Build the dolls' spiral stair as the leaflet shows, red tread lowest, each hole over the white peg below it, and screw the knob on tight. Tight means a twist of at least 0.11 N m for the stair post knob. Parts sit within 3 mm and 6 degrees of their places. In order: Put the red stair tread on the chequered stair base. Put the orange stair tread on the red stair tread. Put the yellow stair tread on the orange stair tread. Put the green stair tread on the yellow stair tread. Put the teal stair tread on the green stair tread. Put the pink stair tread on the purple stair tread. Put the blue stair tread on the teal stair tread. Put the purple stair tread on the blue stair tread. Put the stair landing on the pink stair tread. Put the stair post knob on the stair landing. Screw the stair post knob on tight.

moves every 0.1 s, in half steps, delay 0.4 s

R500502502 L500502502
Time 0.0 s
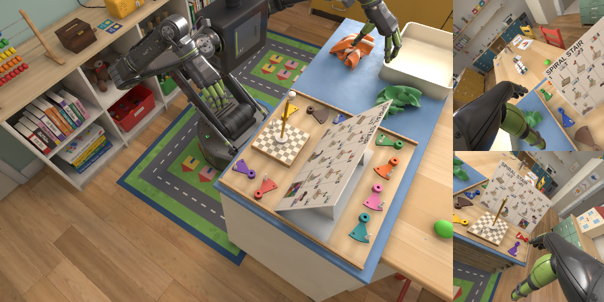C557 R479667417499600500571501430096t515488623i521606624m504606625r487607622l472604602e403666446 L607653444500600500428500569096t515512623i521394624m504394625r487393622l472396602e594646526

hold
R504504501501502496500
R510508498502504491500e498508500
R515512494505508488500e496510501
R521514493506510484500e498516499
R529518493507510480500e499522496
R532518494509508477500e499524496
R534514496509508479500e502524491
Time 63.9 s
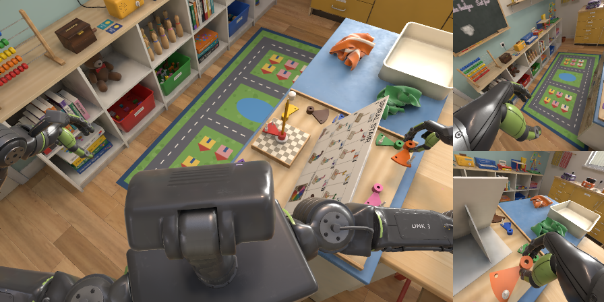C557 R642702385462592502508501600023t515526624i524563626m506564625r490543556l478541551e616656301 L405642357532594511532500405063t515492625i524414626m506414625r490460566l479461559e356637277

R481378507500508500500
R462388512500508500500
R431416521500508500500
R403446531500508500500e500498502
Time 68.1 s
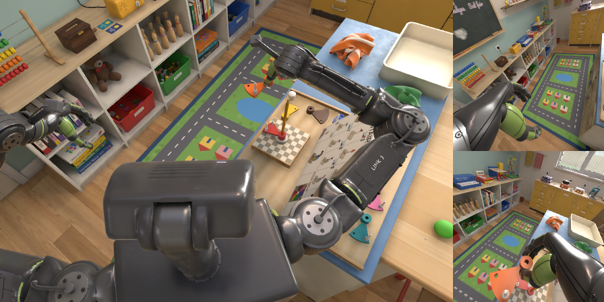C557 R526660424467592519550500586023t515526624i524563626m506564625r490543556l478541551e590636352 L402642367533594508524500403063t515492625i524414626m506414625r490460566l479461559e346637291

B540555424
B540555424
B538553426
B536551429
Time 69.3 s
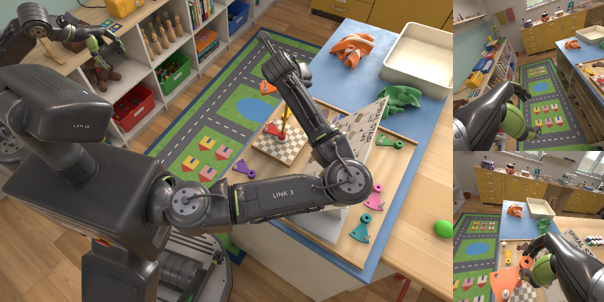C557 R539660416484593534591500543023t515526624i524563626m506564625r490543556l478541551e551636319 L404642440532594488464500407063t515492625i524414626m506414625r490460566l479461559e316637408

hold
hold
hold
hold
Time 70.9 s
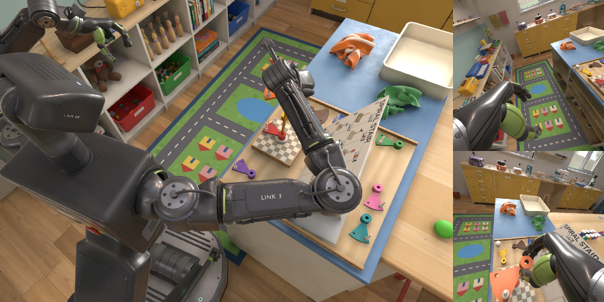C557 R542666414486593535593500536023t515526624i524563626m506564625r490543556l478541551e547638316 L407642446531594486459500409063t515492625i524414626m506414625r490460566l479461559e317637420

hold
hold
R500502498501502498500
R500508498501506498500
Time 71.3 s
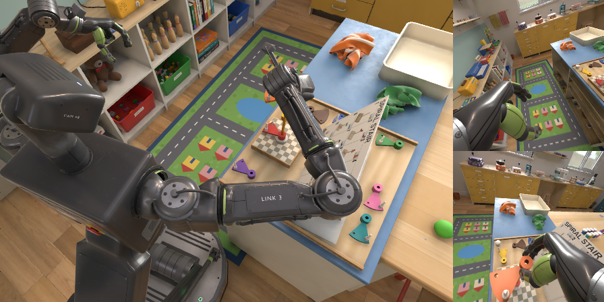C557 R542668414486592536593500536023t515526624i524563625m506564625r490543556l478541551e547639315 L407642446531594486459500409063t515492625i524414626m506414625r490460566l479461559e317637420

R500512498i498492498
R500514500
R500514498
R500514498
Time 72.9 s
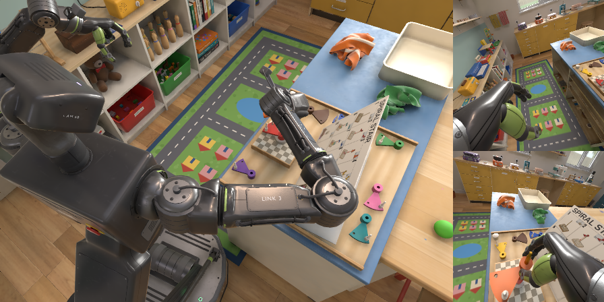C557 R542689414488592537594499534023t515525625i523562626m506563625r490543556l478541551e546645314 L407642446531594486459500409063t515492625i524414626m506414625r490460566l479461559e317637420

R501542498t501510498i500495499
R501532498
R501516498
R500504500t501512498
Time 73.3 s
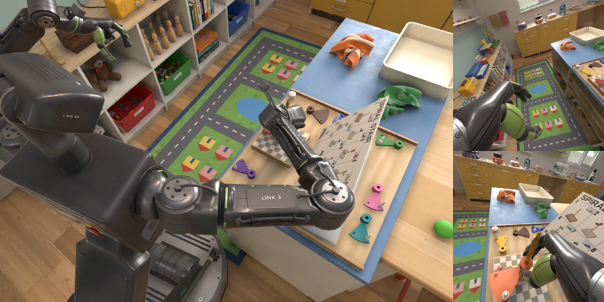C557 R542702414487592537594499534023t515525624i523562625m507564625r490543556l478541551e546648314 L407642446531594486459500409063t515492625i524414626m506414625r490460566l479461559e317637420

Rt501513497i499494498
Rt501514497m499496499
hold
hold
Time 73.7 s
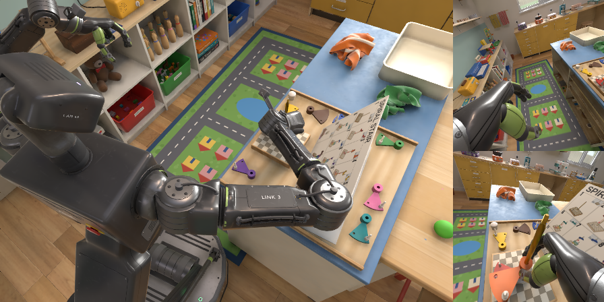C557 R542709414487592537594499534023t515524624i524562625m507563625r490543556l478541551e546651315 L407642446531594486459500409063t515492625i524414626m506414625r490460566l479461559e317637420

R500500498500502498500m500496498
R500504498
R500508498500500500500
R500508498
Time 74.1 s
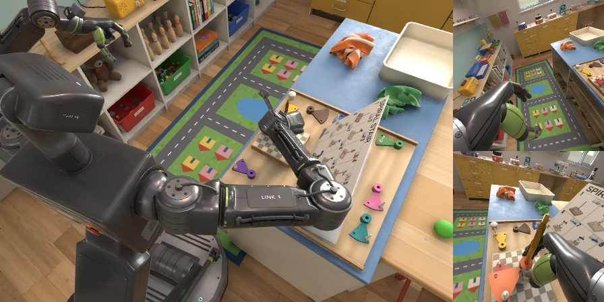C557 R542709414488592537594499534023t515525624i524562625m506563625r490543556l478541551e546651315 L407642446531594486459500409063t515492625i524414626m506414625r490460566l479461559e317637420

R500508498
R500508500
R500508500
R500508498500498500500
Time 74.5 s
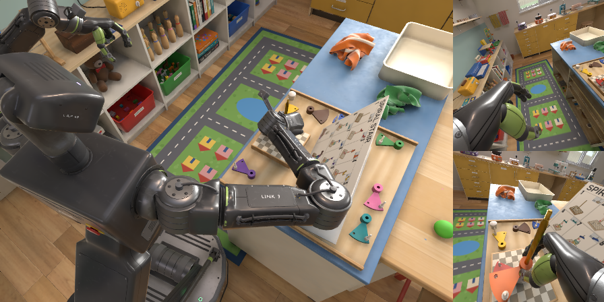C557 R542711414488592537594499533023t515525624i524562625m506563625r490543556l478541551e546651316 L407642446531594486459500409063t515492625i524414626m506414625r490460566l479461559e317637420

R501510498
R501510498
R500508498
R500508500
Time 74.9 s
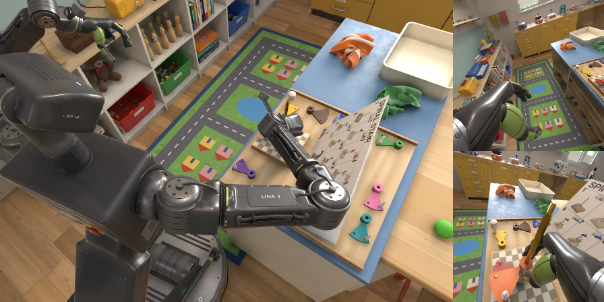C557 R542712414488592537594499533023t515525624i524562625m506563625r490543556l478541551e546652316 L407642446531594486459500409063t515492625i524414626m506414625r490460566l479461559e317637420

R500510500
R500510498
R501508498
R500504498
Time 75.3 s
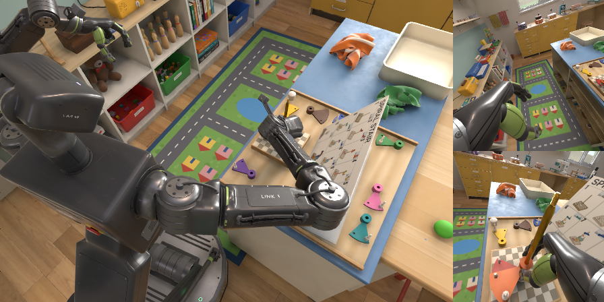C557 R542715413488592536594499534023t515525624i524562625m506563625r490543556l478541551e545653316 L407642446531594486459500409063t515492625i524414626m506414625r490460566l479461559e317637420

hold
hold
Rt501510498i499496499m500497499
R500498498t500503500i500499500m500499500
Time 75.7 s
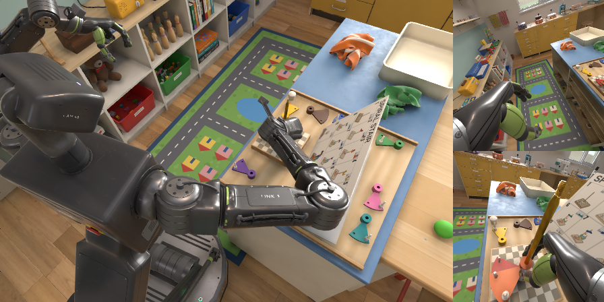C557 R542717413487592537594499534023t515525624i524562625m506563625r490543556l478541551e545654316 L407642446531594486459500409063t515492625i524414626m506414625r490460566l479461559e317637420

R500496498t500499500i500501500m500501500
Rt500497500i500503500m500503500
R500492500t500495500i500505500m500505500
R500486500t500489500i500514500m500512500r500498504l500499504
R500468498t500493500l500499503
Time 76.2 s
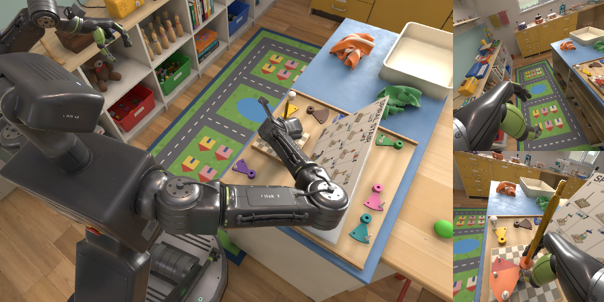C557 R542717413488592537594499534023t515525624i524562625m507564625r490543556l478541551e545654316 L407642446531594486459500409063t515492625i524414626m506414625r490460566l479461559e317637420

R498452499t500497500r500498507l501498506e503478497
R498446499t500501500r500500504l500500503
R500452498r500500504l500500503
R500470498t500501500r500500502l500500502
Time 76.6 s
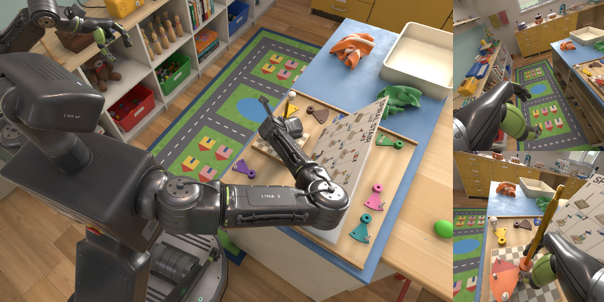C557 R542716414488592536594499534036t515519625i524569626m507570625r490543556l478541551e545653316 L407642446531594486459500409063t515492625i524414626m506414625r490460566l479461559e317637420

R500488498r500500502
Rr500500502
Rl501500501
R500494498t500494500i500506500m500506500r500499501
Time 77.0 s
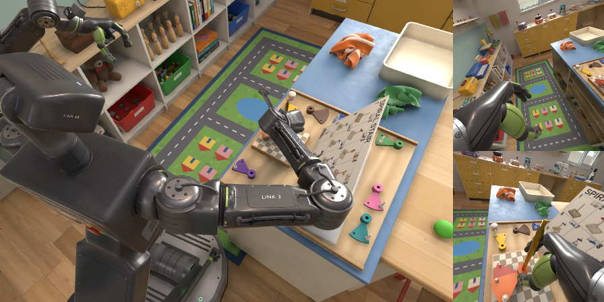C557 R542706414488592537594499534047t515516625i524577625m507577625r490541563l478540557e546649315 L407642446531594486459500409063t515492625i524414626m506414625r490460566l479461559e317637420

R500476498t500492500i500508500m500509500
R500450498l500500501
R500422498
R498402499
R499388502500502500500e502464510
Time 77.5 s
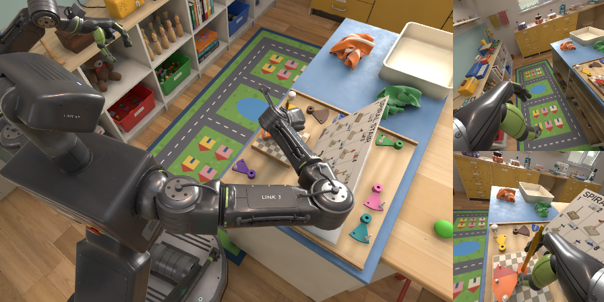C557 R542705414488592537594499534046t515516625i524578625m507577625r490541565l478540559e546649315 L407642446531594486459500409063t515492625i524414626m506414625r490460566l479461559e317637420

R503382512498508500500
R509398543498520500500
R515426577500530500500
R519470602500534500500
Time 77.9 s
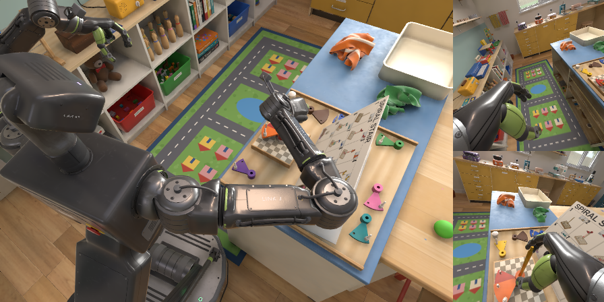C557 R542692414488592537594499534062t515509625i524585625m507586625r490540566l478539560e546645314 L407642446531594486459500409063t515492625i524414626m506414625r490460566l479461559e317637420

R521510610500536500500e462492629
R519550598500538500500
R516576579500538498500
R509602545500536498500
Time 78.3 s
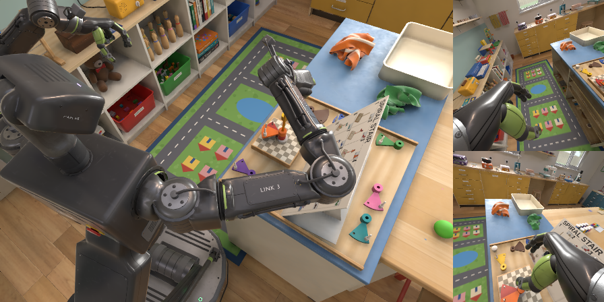C557 R545668423493592538598500520062t515508625i524585625m507586625r490540566l478539560e545638328 L407642445531594486459500409063t515492625i524414626m506414625r490460566l479461559e317637420

R504618516501534498500
R501624498501524498500e479554524
R500620492502512500500
R500608490
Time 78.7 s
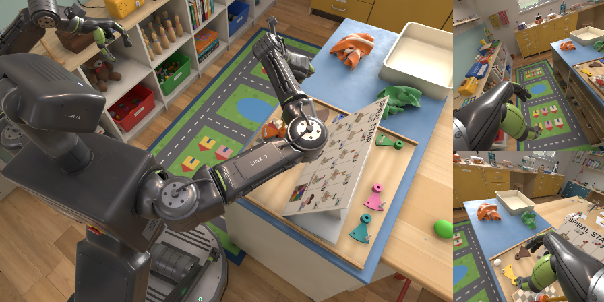C557 R549674443501593538600500497062t515508625i524585625m507586625r490540566l478539560e536640353 L407642446531594486459500409063t515492625i524414626m506414625r490460566l479461559e318637420

R498594490
R498570492
R499550494
R499526496
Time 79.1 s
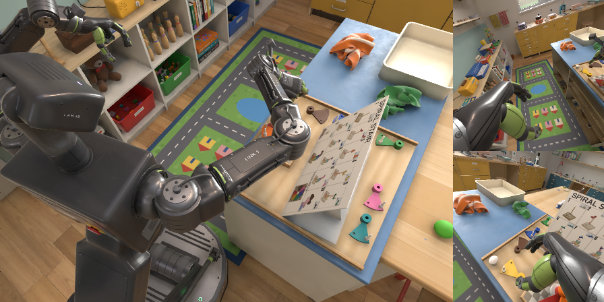C557 R550702446510593537597499476062t515508625i524585625m507586625r490540566l478539560e531651359 L407642446531594486459500409063t515492625i524414626m506414625r490460566l479461559e317637420

hold
hold
hold
hold
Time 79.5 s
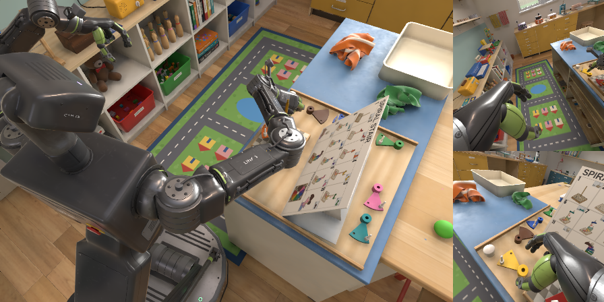C557 R549719445510592537597499476062t515508625i524585625m507586625r490540566l478539560e529660359 L407642446531594486459500409063t515492625i524414626m506414625r490460566l479461559e317637420

R500524498t500507500i500494500m500494500e493506506
R499548496t500513500i500488500m500488500e488518509
R499554496t500513500i500488500m500488500e485524508
R500544498t500511500i499488500m500488500e487520505
R501526498t500510500i499487500m500489500
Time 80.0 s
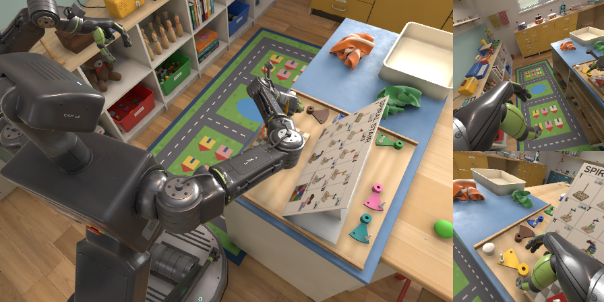C557 R549721445510592537597499476062t515508625i524585625m507586625r490540566l478539560e529660359 L407642446531594486459500409063t515492625i524414626m506414625r490460566l479461559e317637420

R501512496t500510500i500488500m500488500
R499504496t500509500i500494500m500495500
Rt500502499i500498499m500500499
R500502498500500500500t500507497i499497498m499498498r500500499l501500499
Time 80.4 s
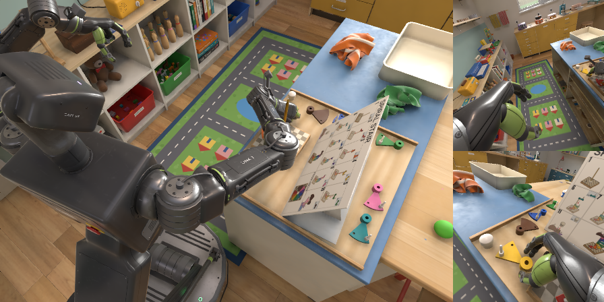C557 R549731445510592537597499476036t515522625i524572626m507573625r490540566l478539560e527664360 L407642446531594486459500409063t515492625i524414626m506414625r490460566l479461559e317637420

Rt501512496i499494498m499495498r500500497l501500497
Rt501513496i499493498m500494498
Rr500500497
R500494498r500500497l500500498
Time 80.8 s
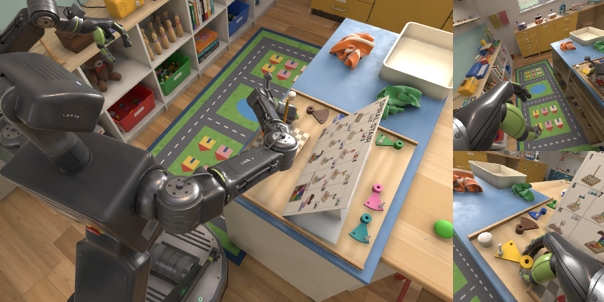C557 R549733444510592537597499476024t515526625i524565626m507567625r490540566l478539560e526665360 L407642446531594486459500409063t515492625i524414626m506414625r490460566l479461559e317637420

R500476498l500500498
R502450500r500500497l500500498
R502422500r500501497l501501498
R500402498
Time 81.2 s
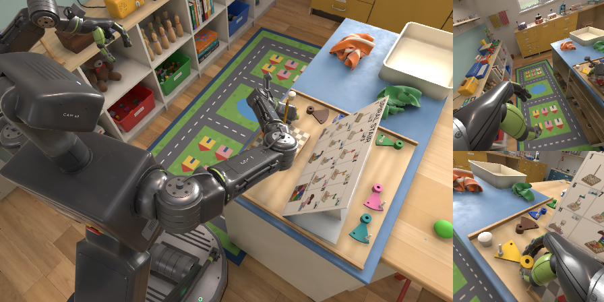C557 R549733444510592537597499476022t515528624i524564625m507566625r490540563l479540557e526665360 L407642446531594486459500409063t515492625i524414626m506414625r490460566l479461559e317637420

R500386500r500501498l500501498e519446493
R502382500500496500500e517442496
R501392498500480500500e524448480
R501410498500464500500r500501498l500501498
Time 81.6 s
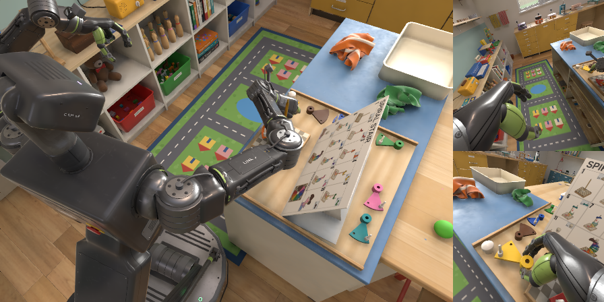C557 R549721445510592537597499476022t515528624i524564625m507566625r490540559l479540554e528661359 L407642446531594486459500409063t515492625i524414626m506414625r490460566l479461559e317637420

R503430497500452500500
R503446497500446500500
R506452499500442500500r499502499
R504454499500442500500
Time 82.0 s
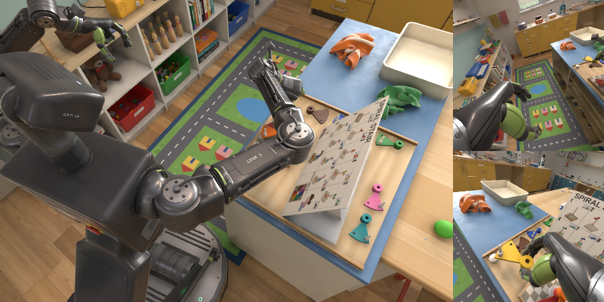C557 R549700445508592537598499482022t515528624i524564625m507566625r490541558l479541552e533650356 L407642446531594486459500409063t515492625i524414626m506414625r490460566l479461559e317637420

R503454497500442500500e517480461
R503454497502442500500e513482470
R503452495502442501500e510486475
R500454494500442502500
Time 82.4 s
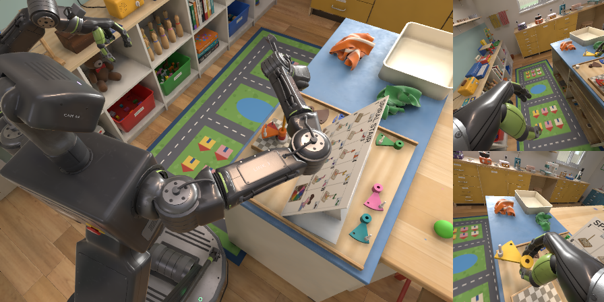C557 R550686445491593536597499526022t515528624i524564625m507566625r490543556l478542551e540645346 L407642446531594486459500409063t515492625i524414626m506414625r490460566l479461559e317637420

R500456490500444500500
R498458484502444500500
R497460478502442500500
R493466473500442498500
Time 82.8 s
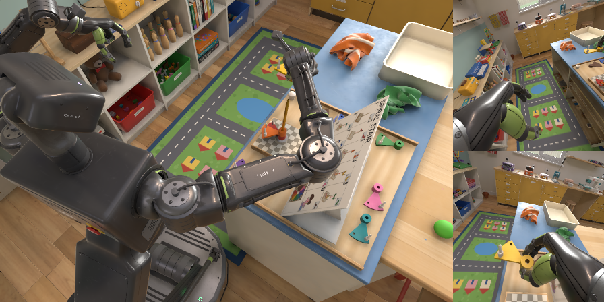C557 R550676444476593529577500564022t515528624i524564625m507566625r490543556l478542551e543641338 L407642446531594486459500409063t515492625i524414626m506414625r490460566l479461559e317637420

R490472468500442498500
R489478464500440500500
R490486461500440500500
R488490462500442500500
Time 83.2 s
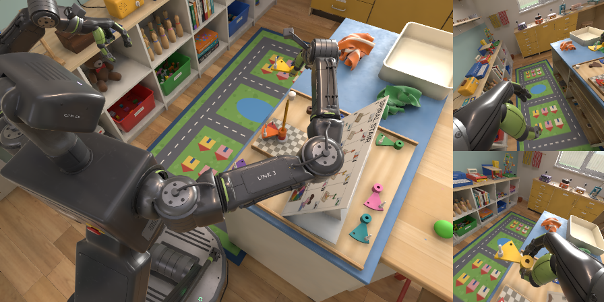C557 R549668441466592517544500590022t515528624i524564625m507566625r490543556l478542551e543640337 L407642446531594486459500409063t515492625i524414626m506414625r490460566l479461559e317637420

R487494458500442500500
R487496458500442500500e485486533
R487498458500444500500
R485498458500444500500
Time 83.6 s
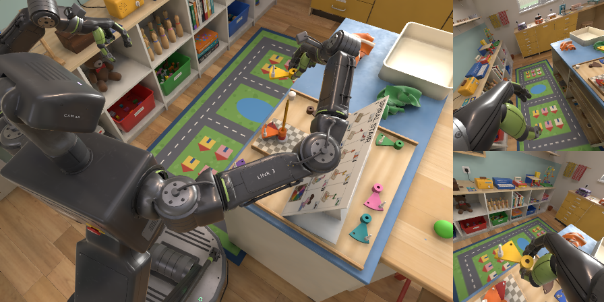C557 R547664432462592500501501600022t515528624i524564625m507566625r490543556l478542551e542640340 L407642446531594486459500409063t515492625i524414626m506414625r490460566l479461559e317637420

R484504452500448500500
R485510450500458498500
R491520463498476499500
R494524483498490500500
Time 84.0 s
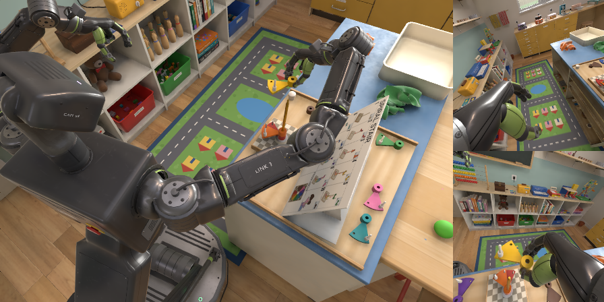C557 R545664423465592484460500591022t515528624i524564625m507566625r490543556l478542551e540638346 L407642446531594486459500409063t515492625i524414626m506414625r490460566l479461559e317637420

R497518495
hold
hold
hold
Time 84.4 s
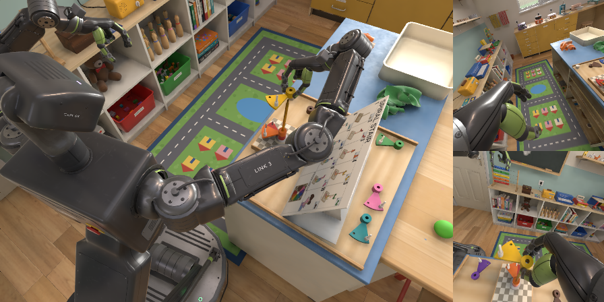C557 R542667415470592475437501578022t515528624i524564625m507566625r490543556l478542551e539639347 L407642446531594486459500409063t515492625i524414626m506414625r490460566l479461559e317637420

R499502496502510501500
R497506497503516503500
R499510496
R500512498500504502500
R498516499
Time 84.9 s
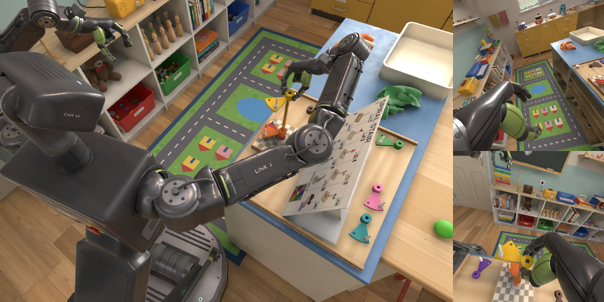C557 R542669414470592474437501578022t515528624i524564625m507566625r490543556l478542551e539641347 L407642446531594486459500409063t515492625i524414626m506414625r490460566l479461559e317637420

R498516499
R498516499
R500520498
R500524498
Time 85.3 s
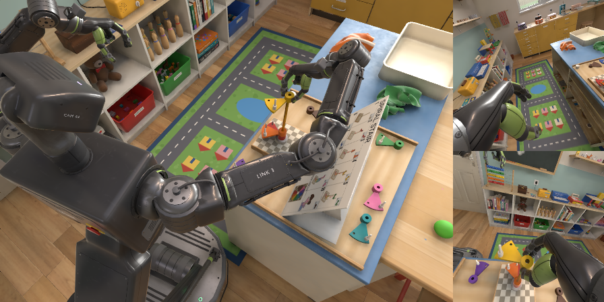C557 R542671414467592478443499582022t515528624i524564625m507566625r490543556l478542551e541643343 L407642445531594486459500409063t515492625i524414626m506414625r490460566l479461559e317637420

R500530498
R500542498e500510494
R500554498e500516494
R500560498
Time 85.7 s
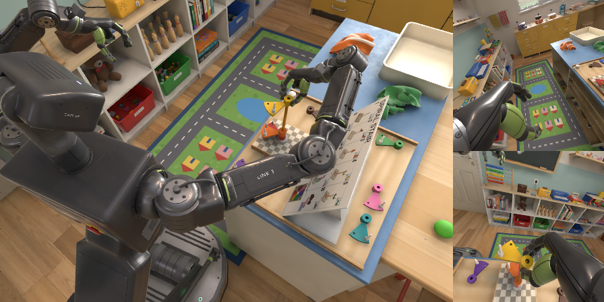C557 R542676414467592478443499582022t515528624i524564625m507566625r490543556l478542551e541646342 L407642446531594486459500409063t515492625i524414626m506414625r490460566l479461559e317637420

R500564498
R500562498t501511498i498492498m499494498
R500556498
R500546498
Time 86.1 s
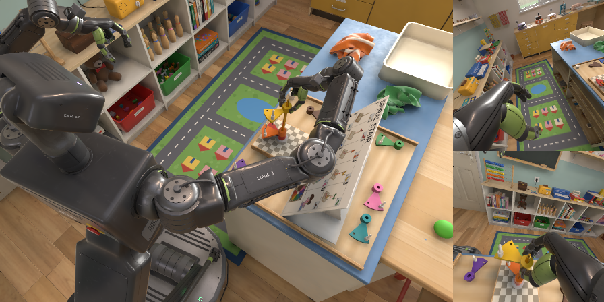C557 R542685414467592478443499582022t516528624i524564625m507566625r490543556l478542551e541649341 L407642446531594486459500409063t515492625i524414626m506414625r490460566l479461559e317637420

R500534498
R500518498
hold
hold
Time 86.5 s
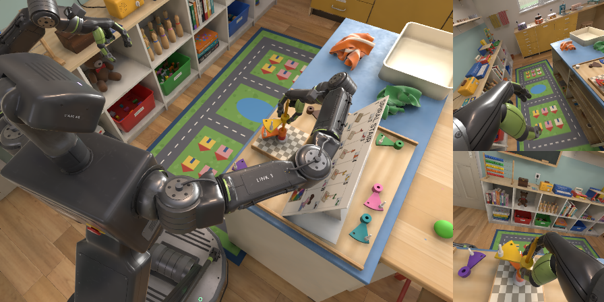C557 R542698414467592478443499582022t515528624i524564625m506566625r490543556l478542551e540655341 L407642446531594486459500409063t515492625i524414626m506414625r490460566l479461559e317637420

hold
R500498498500498498500
R500500498500492498500
R500504498498490500500
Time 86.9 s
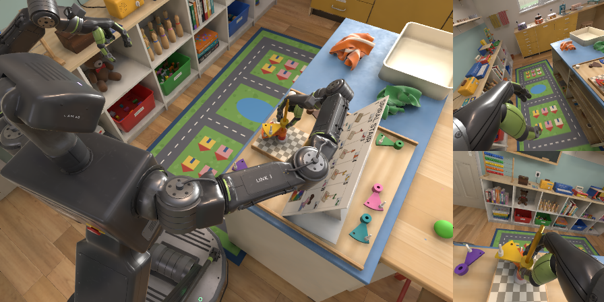C557 R542704414467592478443499582022t516527624i523564625m506566625r490543556l478542551e540657341 L407642446531594486459500409063t515492625i524414626m506414625r490460566l479461559e317637420

R500506500498496500500
R500506498t500511497
R500506498
R500504498500502500500
R500502498500506500500
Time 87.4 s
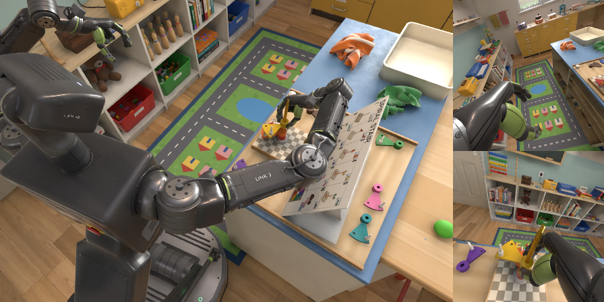C557 R542704414468592476440500580022t516527624i523564625m506566625r490543556l478542551e539657344 L407642446531594486459500409063t515492625i524414626m506414625r490460566l479461559e317637420

R501500498502512500500
R501500498502514500500
R501500498500510500500
R500500498500502500500
